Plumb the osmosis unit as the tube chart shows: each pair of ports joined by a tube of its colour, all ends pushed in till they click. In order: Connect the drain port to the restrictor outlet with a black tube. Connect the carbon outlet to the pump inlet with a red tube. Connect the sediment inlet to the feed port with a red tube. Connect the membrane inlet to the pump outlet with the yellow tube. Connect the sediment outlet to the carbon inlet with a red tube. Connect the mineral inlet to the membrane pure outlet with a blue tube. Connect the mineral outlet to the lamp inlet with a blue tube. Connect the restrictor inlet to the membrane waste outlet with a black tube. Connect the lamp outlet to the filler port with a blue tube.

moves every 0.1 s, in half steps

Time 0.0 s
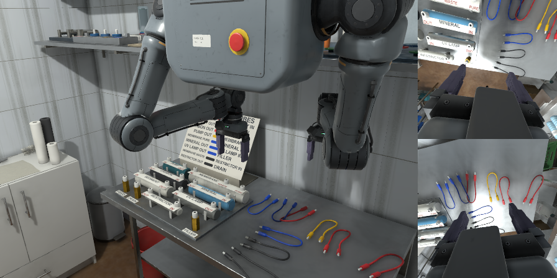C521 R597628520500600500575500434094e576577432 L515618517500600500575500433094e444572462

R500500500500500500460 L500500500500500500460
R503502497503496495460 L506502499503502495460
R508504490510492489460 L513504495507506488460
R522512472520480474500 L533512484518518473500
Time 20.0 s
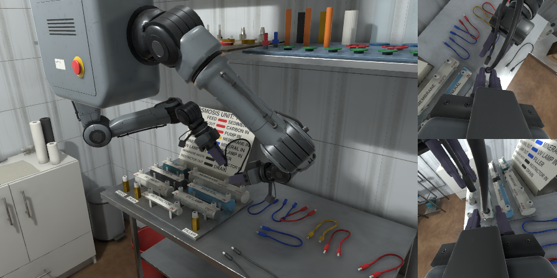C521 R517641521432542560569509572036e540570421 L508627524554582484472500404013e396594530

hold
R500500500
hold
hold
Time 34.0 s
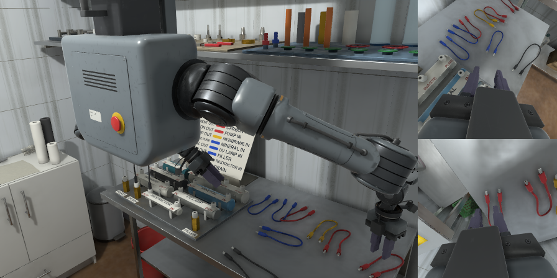C521 R621672453500600500452500588027e581573400 L504650529569569479471500404037e381596549

R500516500
R498540500500502500500
R500564500
R498574500500504500500
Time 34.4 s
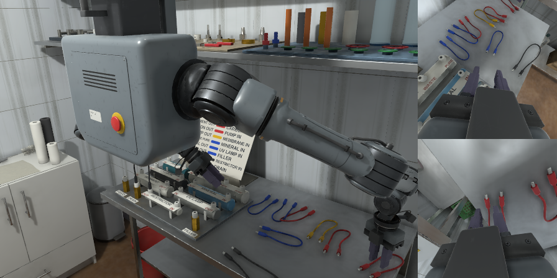C521 R621683453500600500453500588027e580576403 L504650529569569479471500404037e381596549

R498574500
R500556500
R502534500500500498473
R502516500
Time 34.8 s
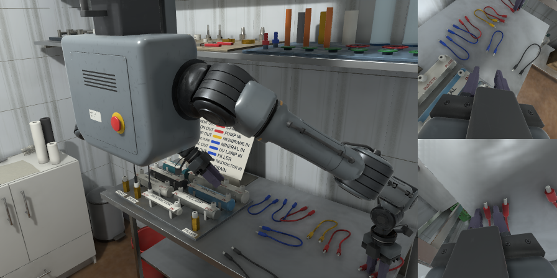C521 R621693453500600500454500589027e578582410 L504650529569569479471500404037e381596549

R500508500500500500500
R500504500
hold
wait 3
R500496500
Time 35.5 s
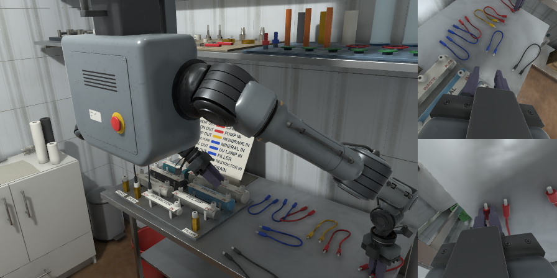C521 R621694453500600500454500589012e577583411 L504650529569569479471500404037e381596549

R500486500
R500462500
R497442505502498501500 L500500500
R478426520511488501500
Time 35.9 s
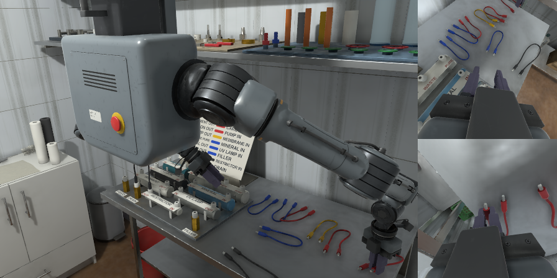C521 R621686453500600501453499588012e579579406 L504650529569569479471500404037e381596549

R456420538521476501500
R428428559531462501500 L498502500
R410440578541452500500
R398450587546448495500
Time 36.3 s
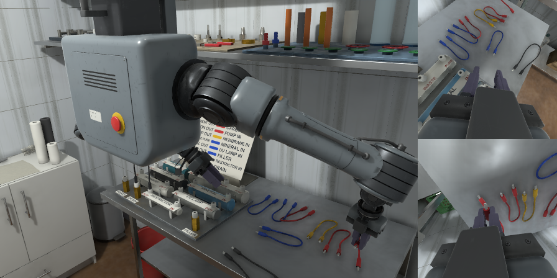C521 R607671466497597522432482571012e579572390 L504650529569569479471500404037e381596549

R396454588549448490500
R398454587550450486500
R398452587551452483500
R398452587552454477500
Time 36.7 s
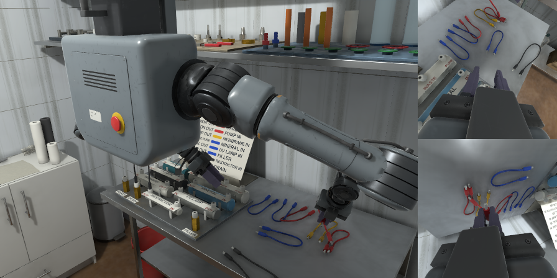C521 R584660484492584553409472532012e576570380 L504650529569569479471500404037e381596549

R398452587553458472500
R397452585552460471500
R399452585553464466500
R399450585552468462500
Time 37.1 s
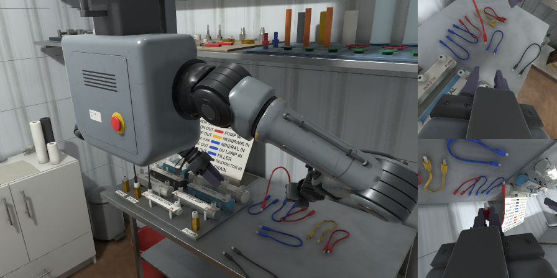C521 R561650503488560579401489494012e573576379 L504650529569569479471500404037e381596549

R401450582552472460500
R407454575550478461500
R419458563543484467500
R445472543529490476500
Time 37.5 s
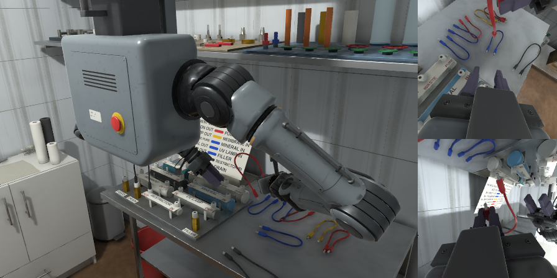C521 R541639519486532594405522479012e567589385 L504650529569569479471500404037e381596549

R473484523517494485500
R490494509
hold
hold
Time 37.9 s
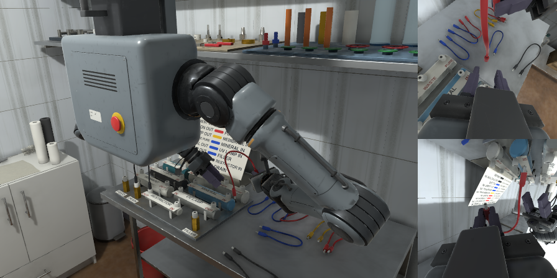C521 R537637522486526596407530478012e565592387 L504650529569569479471500404037e381596549

hold
hold
hold
hold
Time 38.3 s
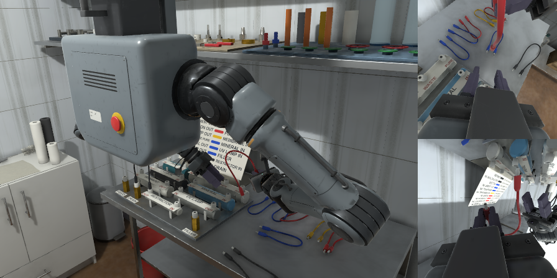C521 R537637522486526595407530478012e565592387 L504650529569569479471500404037e381596549

hold
hold
hold
hold
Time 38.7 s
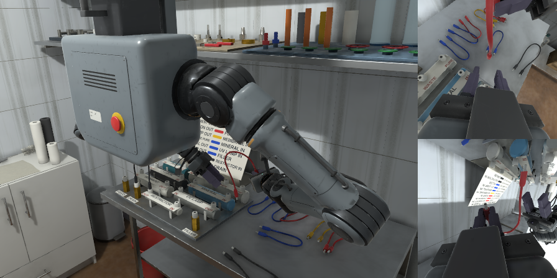C521 R537637522486526595407530478012e565592387 L504650529569569479471500404037e381596549

hold
hold
hold
hold
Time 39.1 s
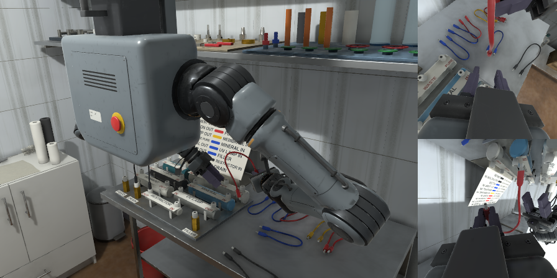C521 R537637522486526595407530478012e565592387 L504650529569569479471500404037e381596549

hold
hold
hold
hold
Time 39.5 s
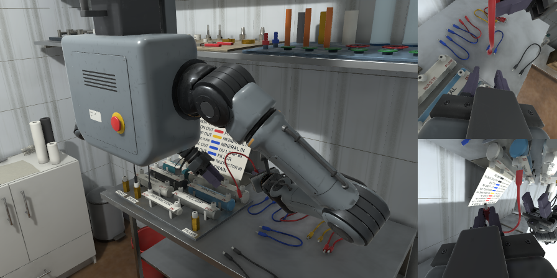C521 R537637522486526595407530478012e565592387 L504650529569569479471500404037e381596549

hold
hold
hold
hold
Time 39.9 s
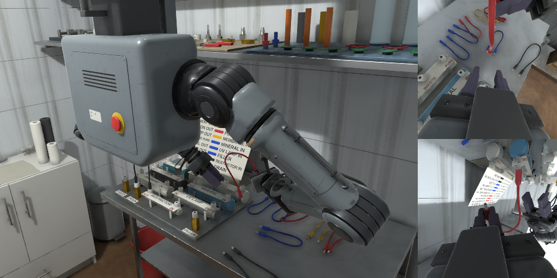C521 R537637522486526595407530478012e565592387 L504650529569569479471500404037e381596549

hold
L504500499
L510504498500500498500
L525510492497500495500
L540518486496500493500
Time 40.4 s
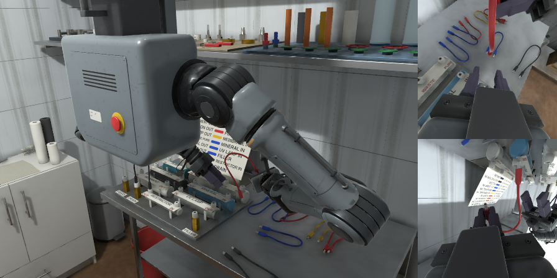C521 R537637522486526595407530478012e565592387 L507651528570568478471499404037e383598548

L553524483496500493500
L557528482494500491500
L552526485494500493500
L542524487497500497500
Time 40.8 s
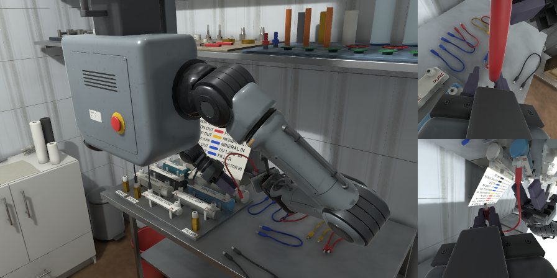C521 R537637522486526595407530478012e565592387 L518657525574563476471497404037e392605544

R500500500 L531520490500500498500
L521514493500500498464
L509508496
L504506499
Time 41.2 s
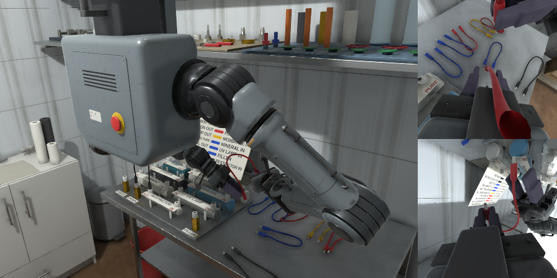C521 R538637522486526595407530478012e565592387 L524660523575562475471497404037e396607542

hold
hold
hold
hold
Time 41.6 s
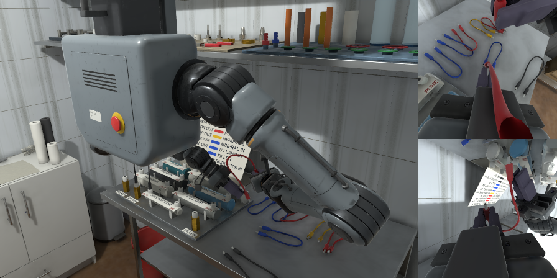C521 R537637522486526595407530478012e565592387 L524660523575562475471497404000e397608542

hold
hold
L500500500500500500536
hold
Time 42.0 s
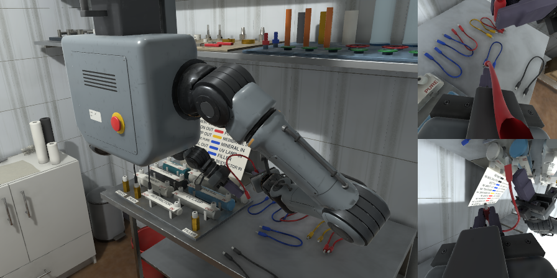C521 R537637522486526595407530478012e565592387 L524660523575562475471497404000e397608542

hold
hold
hold
hold
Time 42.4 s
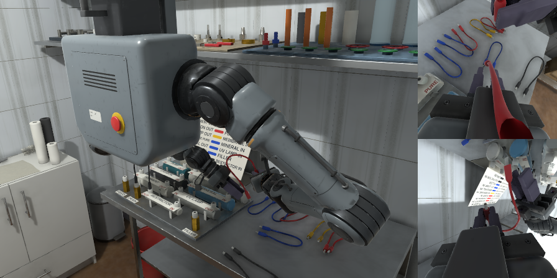C521 R537637522486526595407530478012e565592387 L524660523575562475471497404028e397608542

hold
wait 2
L500498500
L498496500
L490492502
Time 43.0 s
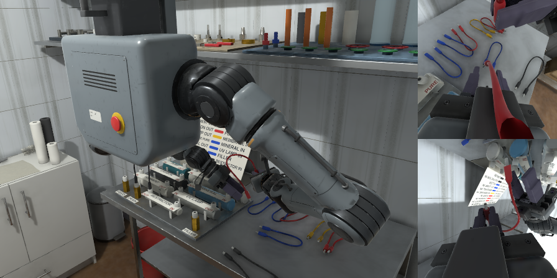C521 R537637522486526595407530478012e565592387 L524660523575562475471497404036e396607542

L483488506
L473482509502500501500
L464476511503500503500
L452474516503500505500
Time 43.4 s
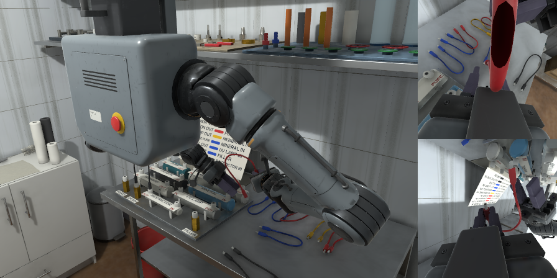C521 R538637522486526595407530478012e565592387 L518656525574563476471498404036e391604544

L445472520504500507500
L447476517504500509500
L454482513504500509500
L469488508503500505500
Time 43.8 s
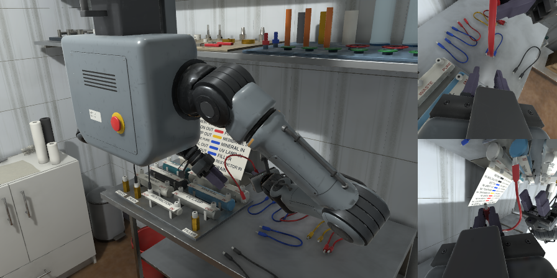C521 R537637522486526595407530478012e565592387 L506651528570568478471499404036e383598548

L483492506503500503500
hold
hold
L500500500
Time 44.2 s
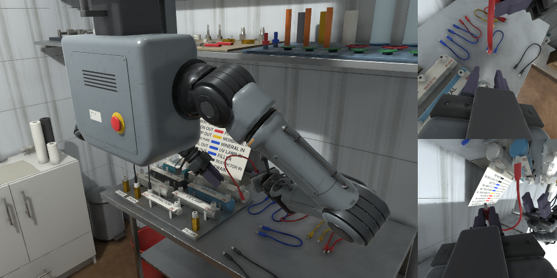C521 R538637522486526595407530478012e565592387 L504650529569570479471500404036e381596549

hold
hold
hold
hold
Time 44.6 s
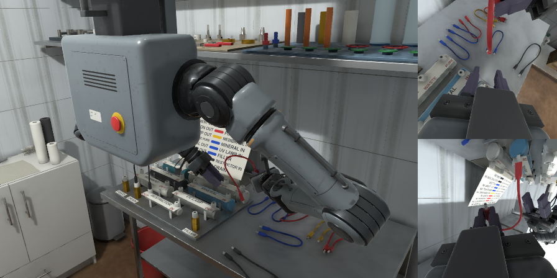C521 R537637522486526595407530478012e565592387 L504650529569570479471500404036e381596549

hold
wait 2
L506504499
L513508495
L531516490498500499500
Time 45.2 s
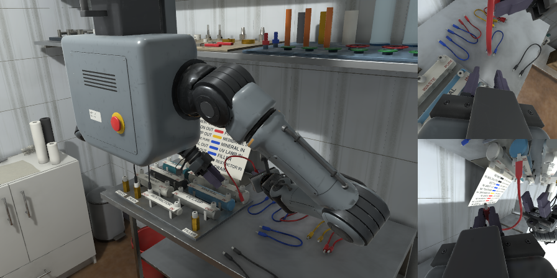C521 R537637522486526595407530478012e565592387 L505651529569570479471500404036e382597548

L548526486495500497500
L563536480495500497500
L568542477495500497500
L561540481
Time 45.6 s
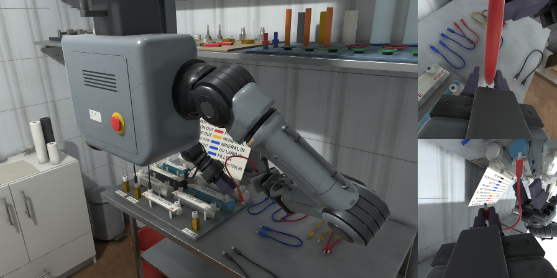C521 R537637522486526595407530478012e565592387 L518658525570567477471497404036e394605544

L548534484498500499500
L533524490
L521518493500500500464
L512510497
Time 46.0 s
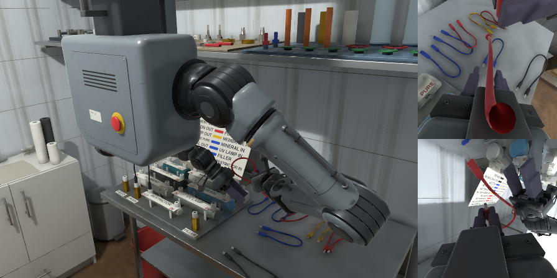C521 R537637522486526595407530478012e565592387 L526664522571566476471496404036e402609541

L504504499
hold
L500500500
hold
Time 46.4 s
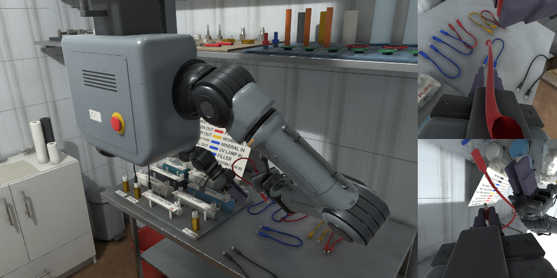C521 R537637522486526595407530478012e565592387 L527665522571566476471496404011e402609541

L500500500
hold
hold
L500500500500500500536
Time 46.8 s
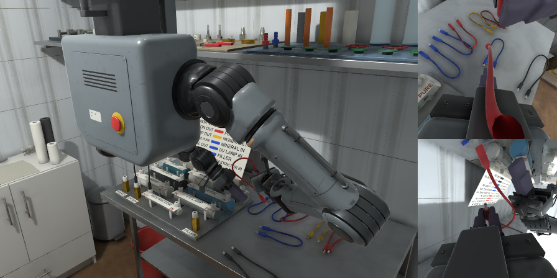C521 R537637522486526595407530478012e565592387 L527665522571566476471496404000e402609541

hold
hold
hold
hold
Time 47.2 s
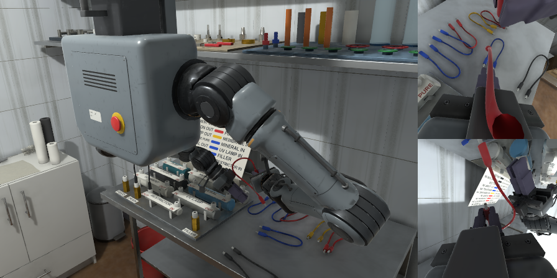C521 R537637522486526595407530478012e565592387 L527665522571566476471496404014e402609541

hold
hold
hold
hold
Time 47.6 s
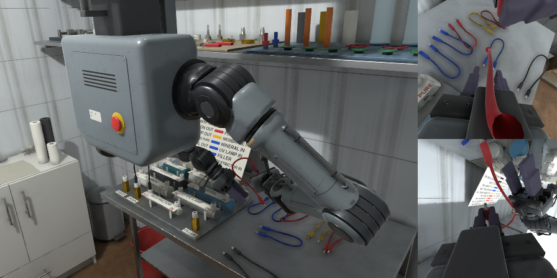C521 R537637522486526595407530478012e565592387 L527665522571566476471496404036e402609541

hold
L498498500
L492492502
L485486506
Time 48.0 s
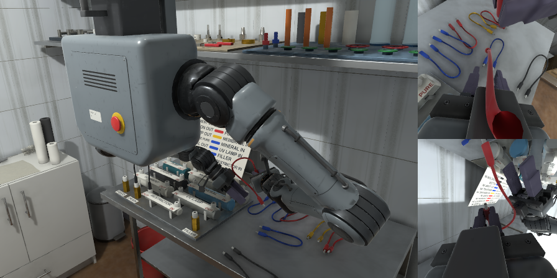C521 R538637522486526595407530478012e565592387 L526664522571566476471496404036e402609541

L472478511500500502500
L460470514
L447464517502500501500
L435460520504500501500
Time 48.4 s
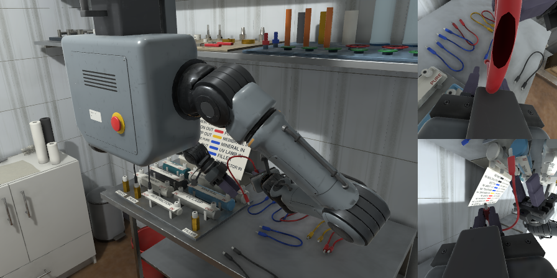C521 R538637522486526595407530478012e565592387 L518657525570567477471497404036e393605544

L433462521505500503500
L440468517505500503500e448458523
L460478512
L479488505
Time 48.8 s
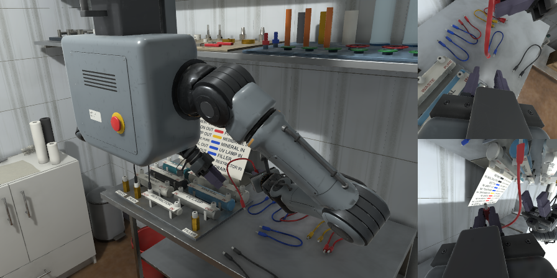C521 R537637522486526595407530478012e565592387 L505650529569569479472500404036e382597549

L492494502500500500500
hold
hold
hold
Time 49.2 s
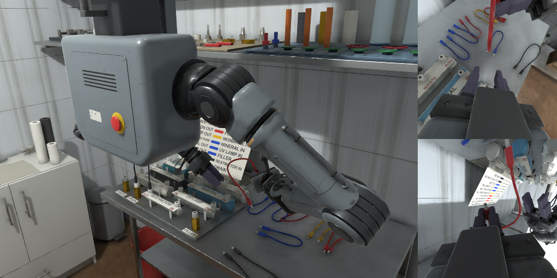C521 R537637522486526595407530478012e565592387 L504650529569569479472500404036e381596549

hold
hold
hold
hold
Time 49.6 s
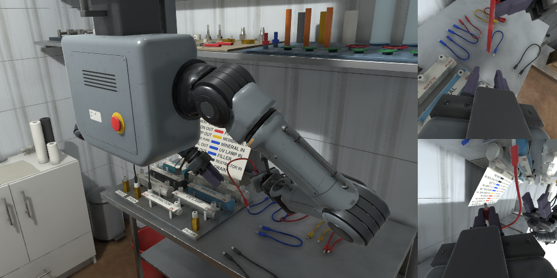C521 R537637522486526595407530478012e565592387 L504650529569569479472500404036e381596549

hold
hold
hold
hold
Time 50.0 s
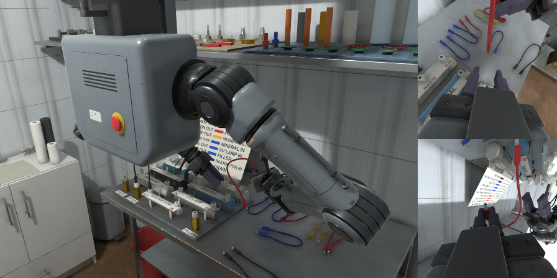C521 R537637522486526595407530478012e565592387 L504650529569569479472500404036e381596549

hold
hold
hold
hold
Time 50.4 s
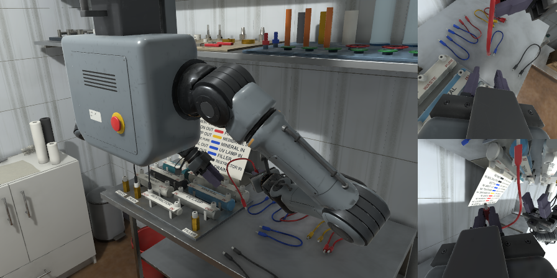C521 R537637522486526595407530478012e565592387 L504650529569569479472500404036e381596549

hold
L500502500
L503504497500496500500
L511508495498490500500
